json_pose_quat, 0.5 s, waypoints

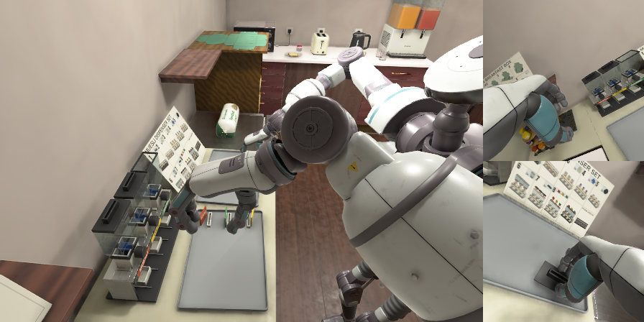R 462 -606 42, 0 -1 -100, 91 -42 1, 28, tips 21 33 153, 34 82 155, 9 82 154. L 716 187 491, 16 -3 -99, -97 20 -16, 50, tips 21 -23 153, 34 -93 154, 9 -93 154. Base. Camera 727 517 867, -15 -79 -59, -98 18 1
{"right": {"position": [0.462, -0.606, 0.042], "rotation": [0.004, 0.842, 0.540, -0.001], "gripper": 0.028, "thumb": [0.021, 0.033, 0.153], "index": [0.034, 0.082, 0.155], "middle": [0.009, 0.082, 0.154]}, "left": {"position": [0.716, 0.187, 0.491], "rotation": [0.052, -0.628, 0.774, -0.062], "gripper": 0.050, "thumb": [0.021, -0.023, 0.153], "index": [0.034, -0.093, 0.154], "middle": [0.009, -0.093, 0.154]}, "base": [0.000, 0.000, 0.000]}

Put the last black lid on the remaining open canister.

{"right": {"position": [0.462, -0.606, 0.036], "rotation": [0.003, 0.842, 0.540, 0.004], "gripper": 0.014, "thumb": [0.021, 0.038, 0.153], "index": [0.034, 0.072, 0.155], "middle": [0.009, 0.072, 0.155]}, "left": {"index": [0.033, -0.093, 0.155]}}
